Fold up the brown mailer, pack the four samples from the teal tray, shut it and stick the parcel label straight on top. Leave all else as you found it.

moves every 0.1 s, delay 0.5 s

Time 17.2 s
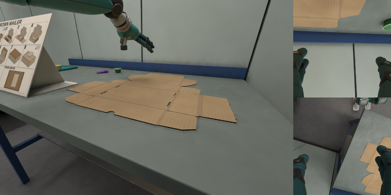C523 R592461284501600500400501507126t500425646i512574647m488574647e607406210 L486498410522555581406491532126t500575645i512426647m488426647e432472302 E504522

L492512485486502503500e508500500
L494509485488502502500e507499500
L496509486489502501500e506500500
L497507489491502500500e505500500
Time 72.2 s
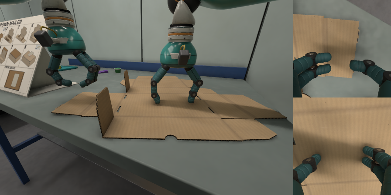C523 R522535330500600500400500504079t500451645i512547646m488546646e584471290 L449527333509599495401509504029t500520627i512474630m488473631e390482284 E504522

hold
hold
L502503501500500505500
L505507500500500512500
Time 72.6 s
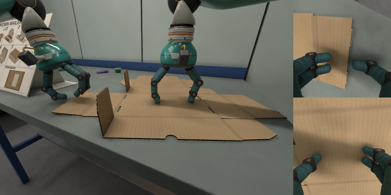C523 R522535330500600500400500505079t500450645i512546646m488546646e584471290 L446534333529596495404529503035t500526629i512474630m488473631e385487277 E504522

L509507500500500511500
L510503500
L508498501500500499500
L504492501499500494500
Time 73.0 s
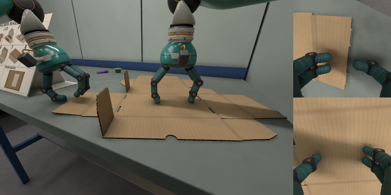C523 R522535330500600500400500505079t500450645i512546646m488546646e584471290 L446535334528596495404529503036t500527629i512474630m488473631e385487278 E504522

L503488502499500490500
L503486502500500489500
L504486501500499488500
L505485501499499487500t500498499
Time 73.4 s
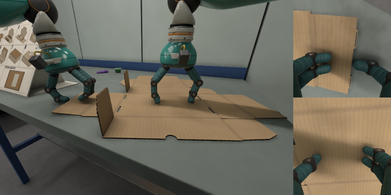C523 R522535330500600500400500505079t500450645i512546646m488546646e584471290 L449536333518598495402518503037t500528630i512474630m488473631e389487281 E504522

L508484502499500488500t500497499
L511483501499500489500
L517483501500500491500t500496500
L523485501500500494500
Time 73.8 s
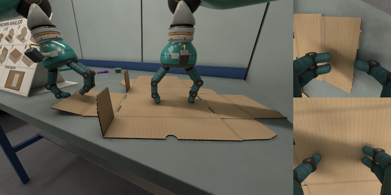C523 R522535330500600500400500505079t500450645i512546646m488546646e584471290 L450531333531595495405531502038t500529630i512474630m488473631e386487278 E504522

L528493501500500500500t500496500
L530503501500500507500
L522507500500501507500
hold
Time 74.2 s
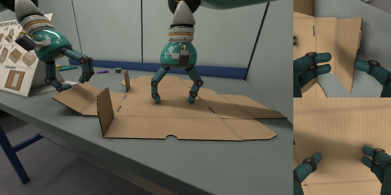C523 R522535330500600500400500505079t500450645i512546646m488546646e584471290 L454523333546589494411546501038t500529629i512474630m488473631e385487277 E504522

L502502501t500499501
Lt500500501i500501500m500502500
Lt500501500i500505500m500505499
Lt500501500m500505500
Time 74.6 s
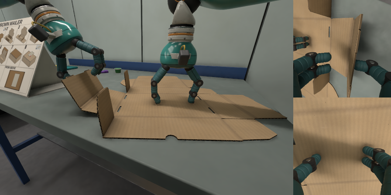C523 R522535330500600500400500505079t500450645i512546646m488546646e584471290 L464521333543590495410543502035t500526629i512474630m488473631e391487283 E504522

Li500505500m500505500
Li500505500m500505500
Li500505500m500505500
Li500505500m500505500
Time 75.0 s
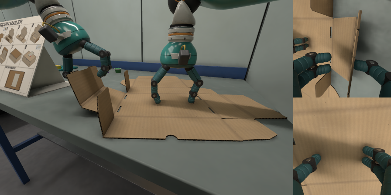C523 R522535330500600500400500505079t500450645i512546646m488546646e584471290 L465521333542590495410543502034t500527630i512476630m488475631e391487283 E504522

Li500505500m500505500
Li500505500m500505500
Li500505500m500505500
Li500505500m500505500
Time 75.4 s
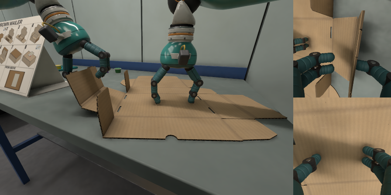C523 R522535330500600500400500505079t500450645i512546646m488546646e584471290 L465521333542590495410543502030t500528630i512481630m488481631e391487283 E504522

Li500505500m500505500
Li500505500m500505500
Li500505500m500505500
Lt500493499i500500499m500500499
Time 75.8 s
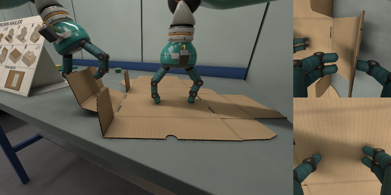C523 R522535330500600500400500505079t500450645i512546646m488546646e584471290 L465521333542590495410543502024t500528630i512487630m488486631e391487283 E504522

Lt500489498i500502498m500502498
Lt500484494i500506495m500506495
Lt500483492i500510494m500510494
Lt500488494i500508495m500508495
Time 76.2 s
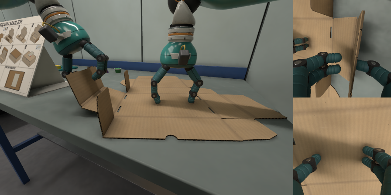C523 R522535330500600500400500505079t500450645i512546646m488546646e584471290 L465521333542590495410543502018t500528630i512493631m488493631e391487283 E504522

Lt500488495i500509496m500509496
hold
L499505501500500501500t500487495i500509496m500509496
L495508501501500503500m500509495
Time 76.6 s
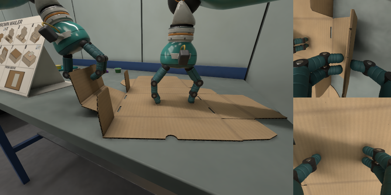C523 R522535330500600500400500505079t500450645i512546646m488546646e584471290 L465521333542590495410543502002t500517626i512497627m488497627e391487283 E504522

L493509501501500504500i500509495
L492509501501500505500
L491509501502500505500
L489508501502500505500t500486492i500511494m500511494
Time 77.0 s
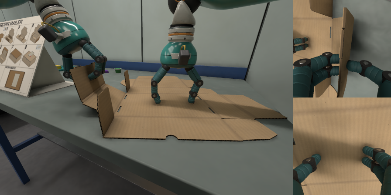C523 R522535330500600500400500505079t500450645i512546646m488546646e584471290 L464521333542591495409542502000t500515627i512499628m488499628e391487283 E504522

L491506501e495495497
hold
Lt500484489i500512493m500513492
L497502501
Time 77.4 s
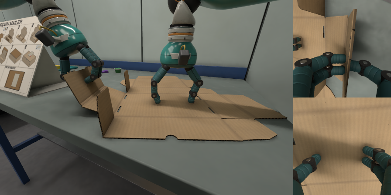C523 R522535330500600500400500505079t500450645i512547646m488546646e584471290 L461524333536593497407536503000t500514628i512499628m488499629e390486282 E504522

hold
hold
hold
L498492501500499499500
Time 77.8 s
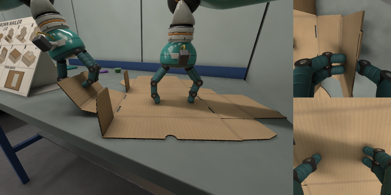C523 R522535330500600500400500504079t500450645i512547646m488546646e584471290 L459526333534594498406534504000t500515630i512498629m488498630e388485281 E504522

L500483501500499498500
L505479501500500505500
L511479502500500512500
L518478502501500511500
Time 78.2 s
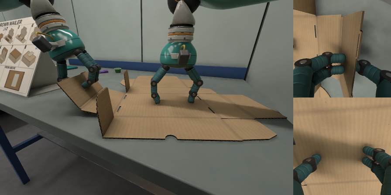C523 R522535330500600500400500504079t500450645i512547646m488546646e584471290 L459526333534594498406534504000t500515630i512498630m488498630e388485281 E504522

L521480502501499508500
L523483501
L526485501500500503500
L528489501
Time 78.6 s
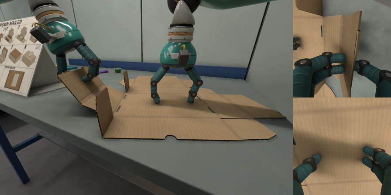C523 R522535330500600500400500504079t500451645i512547646m488547646e584471290 L462519332529596498404529504000t500514630i512498630m488498631e392482285 E504522

L529492501
L530495501
L526498501
L504500501
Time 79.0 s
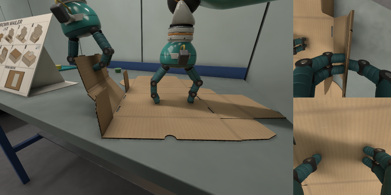C523 R522535330500600500400500504079t500451645i512547646m488547646e584471290 L471512332522598499403522504000t500513629i512499630m488499631e402478292 E504522

L480500502
L468501503
L467504503500500498500t500489492i500509494m500509493
L469505503500500497500t500496497i500503498m500503498
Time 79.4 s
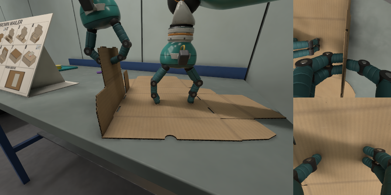C523 R522535330500600500400500504079t500451645i512547646m488547646e584471290 L483509332520598499402520504000t500514629i512499630m488499631e412477297 E504522

R502514499499500500500 L472505502500500495500t500501500i500499500m500499500
L474505503500500493500t500502500i500498500m500498500
L478505502499500491500t500500499i500500499m500500499e476504481
L482503502499499490500t500501499i500499499m500499499
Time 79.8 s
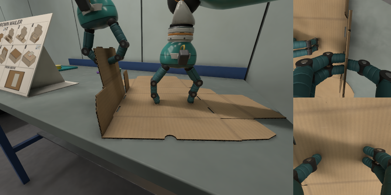C523 R522535330500600500400500504079t500451645i512547646m488547646e584471290 L475510332521598499402521504000t500514629i512499630m488499631e403478292 E504522

R503511499 L485495502499500490500t500506499i500492499m500492499
R506497500 L486484502499500494500t500515499i500482499m500483499
R511481502t500503501i500494500m500494500 L490475502500500499500t500515500i500479500m500481499
R522475512500499502500t500511500i500488499m500488499 L513479500499500505500t500507500m500484500
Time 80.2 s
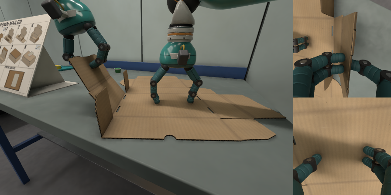C523 R522535330501600501400500504079t500451645i512547646m488547646e584471290 L464513333530595499405530504002t500516630i512497631m488497632e392480285 E504522

R533482520500499503500t500518498i500481492m500481492 L538490498498500511500t500499500
R540496526500500503500t500500499i500498496m500498496e518496493 L550498498498501513500
R543502529500500503500t500499493i500501493m500501493 L551499499499504513500t500502501i500495500m500495500
R542503529500500503500t500501488i500502493m500503493 L548503500501514511500
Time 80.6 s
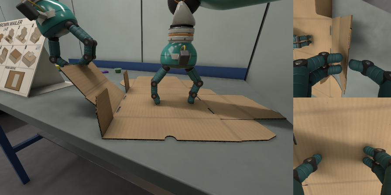C523 R523534330501600499400501505079t500452645i512547646m488547646e586469289 L458508333541591498409541503023t500526629i512486630m488486630e387478281 E504522

R542502529501500503500t500508486i500495490m500495490 L546507500504525509500t500502500i500497500
R542504529501500502500t500508490i500491493m500491493 L539512500506533506500t500504501i500495502m500495502
R540506528501500502500t500505496i500496497m500496497 L533513501507537503500t500502499i500497500m500497500
R529514520t500503499i500497499m500497499 L530513501506539502500t500505505i500493507m500493507
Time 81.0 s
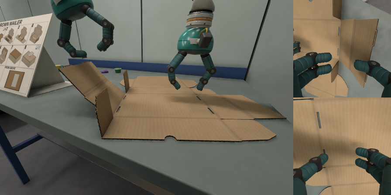C523 R537527339497600499400497504056t500462644i512535641m488534641e593467286 L472503332527596496404527504037t500528629i512474630m488474630e405474293 E504522

R516521511500500501500t500502501 L529513501506539502500i500495506m500495506e529497505
R507516505t500498504i500494498m500493498 L529513501505539502500t500507510i500492511m500491511
Rt500501501i500498500m500498500 L529514501504539503500t500504506i500498503m500498503
R499502500t500502498 L529516501504539503500t500509509i500496506m500496506
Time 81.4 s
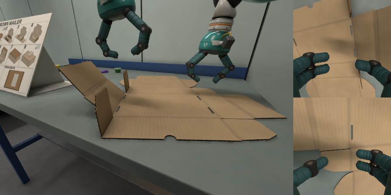C523 R556528351493600500400493504043t500469630i512529631m488529631e594469285 L490506332513599495411513543046t500532630i512469631m488469631e423473300 E504522

Rt500503498 L528517501504538503500t500503502i500499501m500499501
Rt500501499 L523525501503531502500t500507504i500492505m500492505
L517534500502523501500t500504502
L508538500501512501500t500504502
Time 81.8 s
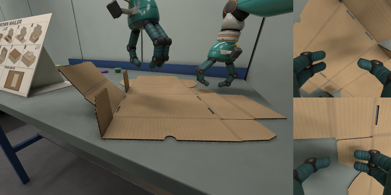C523 R563535356491600499400491504038t500470632i512525630m488525630e593472286 L503512333506600497449506586062t500539638i512460641m488460641e437473302 E504522

L503534500m500499501
L500526499
L500518499
L500512500
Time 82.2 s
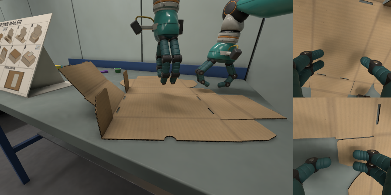C523 R562535356491600500400491504036t500473630i512526631m488526631e593472286 L515524333500600499501501600077t500548645i512453646m488453646e448476301 E504522

L500514500
hold
Li500501501
Lt500501501m500501501
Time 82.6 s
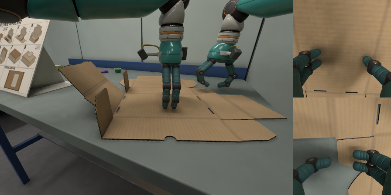C523 R562535356491600500400491504036t500473630i512526631m488526631e593472286 L515533334500600500504500600080t500549645i512452646m488452646e449481300 E504522

hold
hold
hold
R501500503 Lm500501501
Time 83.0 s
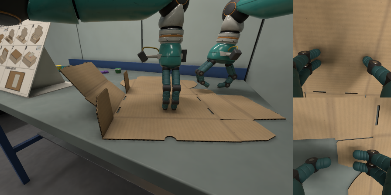C523 R562535356491600500400491504036t500473630i512526631m488526631e593473286 L516534334500600500504500600080t500549645i512451646m488451646e449481301 E504522

R502500504 Lm500502501
R501500503 Li500502501
Li500502502
hold
hold
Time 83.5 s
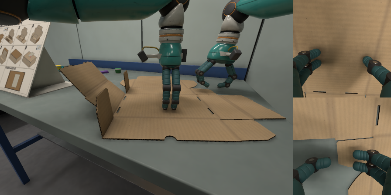C523 R563535356491600500400491504036t500473630i512526631m488526631e593473286 L516533334500600500504500600080t500549645i512451646m488451646e449481301 E504522

R499506501 Lt500501500m500502501
R497511501
R495514501499500499500
R496513501
R498509501499500499500
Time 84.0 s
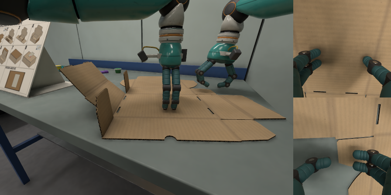C523 R563535356491600500400491504036t500473630i512526631m488526631e592473286 L516533334500600500504500600080t500549646i512452647m488452647e449481301 E504522

R500504501499500500500 Lt500501501
hold
hold
R497503501
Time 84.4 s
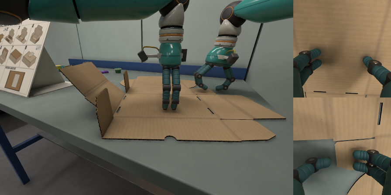C523 R561539356492600499400492504036t500473630i512526631m488526631e591475287 L516533334500600500504500600080t500549645i512452647m488452647e450481301 E504522

R494502501
R493502501t500500501
R494502502
R495502502
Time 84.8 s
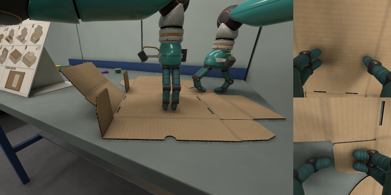C523 R561540356492600498400492504036t500473629i512526631m488526631e590475287 L516533334500600500504500600080t500549646i512452647m488452647e450481301 E504522

Rt500501501 Lm500501500
R497500501
R497496501t500503501 Li500501501
R497492502500500499500t500504500
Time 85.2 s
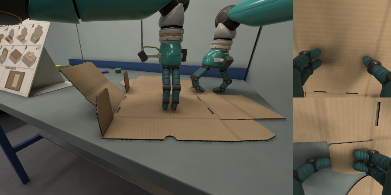C523 R559540356493600498400493504037t500472629i512526631m488526631e589475288 L516533334500600500504500600080t500549646i512452647m488452647e450481301 E504522

R496488502500500498500t500505499e497489502
R493485502500500496500t500505498 L500515500500500499500t500501500
R491484501499500495500
R492490501499499496500t500506497
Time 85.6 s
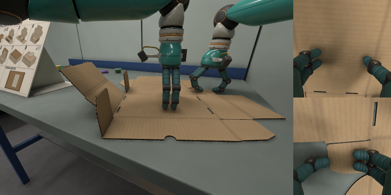C523 R558539356493600498400493504039t500470631i512526631m488526631e589475288 L515533334500600500504500600080t500549646i512452647m488452647e449481301 E504522

R496497501500499499500
R506499501500500504500t500507497
R514500501500500509500t500506497
R516511502500500512500t500502499
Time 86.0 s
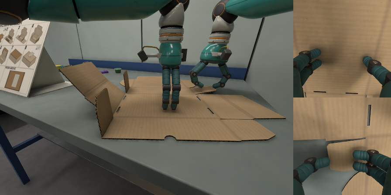C523 R557534356498600498400498505039t500470631i512526631m488526631e587470289 L515533334500600500504500600080t500549646i512452647m488452647e449481301 E504522

R512523502500500512500t500498501
R507519501500500508500t500497501
Rt500497501
R500501502
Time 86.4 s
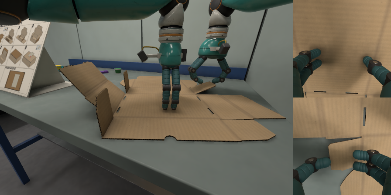C523 R558531356496600498400496504034t500475629i512526631m488526631e590470288 L516533334500600500504500600080t500549645i512452646m488452647e449481301 E504522

hold
hold
R497506501500501500500
R494509501
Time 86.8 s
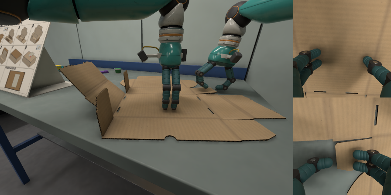C523 R562537356482598498402483504035t500474629i512526631m488526631e594475286 L516533334500600500504500600080t500549645i512452646m488452647e449481301 E504522

R492507501
R492502501
R494497501500500503500 Lt500500501
R496491502500500507500
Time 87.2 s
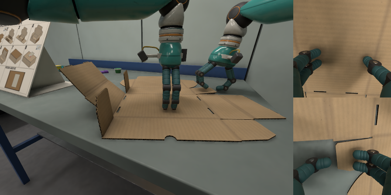C523 R561538356482598499402483504036t500473629i512526631m488526631e593475286 L516533334500600500504500600080t500549645i512452646m488452647e449481301 E504522

R497487502500500511500
R496486501500500512500t500503500
R495486502501500513500
R494484502501500513500e509498496
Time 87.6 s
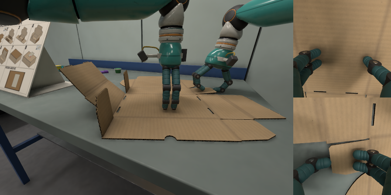C523 R558539356482598499402483505038t500472630i512526631m488526631e593476286 L516533334500600500504500600080t500549645i512452646m488452647e449481301 E504522

R491483502500500513500t500504499
R487482502500500511500
R482484502500500507500
R478487502 Lt500501500
